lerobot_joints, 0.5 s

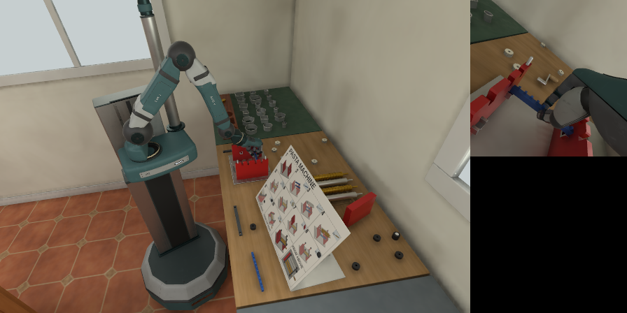R joints -75 35 130 -28 8, 164 479 81, -5 13 -99, 35 93 11, 0, tips 16 37 124, 16 53 126, 6 45 63. Torso joints 727. Base. Camera 1010 -40 865, -71 34 -62, 48 87 -8
{"j1.pos": -75.5, "j2.pos": 35.0, "j3.pos": 130.0, "j4.pos": -28.4, "j5.pos": 7.9, "grip.pos": 0, "thumb_x.pos": 15.6, "thumb_y.pos": 36.8, "thumb_z.pos": 123.9, "index_x.pos": 16.3, "index_y.pos": 53.3, "index_z.pos": 125.8, "middle_x.pos": 6.3, "middle_y.pos": 44.6, "middle_z.pos": 62.8, "t1.pos": 726.8, "forward.pos": 0.0, "left.pos": 0.0, "turn_left.pos": 0.0}

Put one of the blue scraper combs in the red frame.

{"j1.pos": -75.5, "j2.pos": 35.5, "j3.pos": 130.2, "j4.pos": -29.1, "j5.pos": 7.8, "grip.pos": 0, "thumb_x.pos": 17.7, "thumb_y.pos": 58.7, "thumb_z.pos": 115.0, "index_x.pos": 20.4, "index_y.pos": 30.9, "index_z.pos": 115.7, "middle_x.pos": 6.3, "middle_y.pos": 44.6, "middle_z.pos": 62.7, "t1.pos": 726.8, "forward.pos": 0.2, "left.pos": 0.0, "turn_left.pos": 0.0}
